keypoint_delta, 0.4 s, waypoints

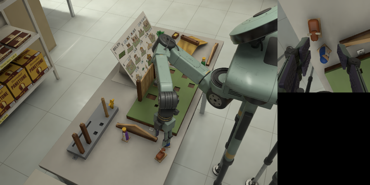R 37 1023 635, -10 99 -8, -66 -1 75, 50. Base. Camera 1142, -5 74 67, 100 7 0

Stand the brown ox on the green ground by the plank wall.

R498511467505500500495501489 B500500500
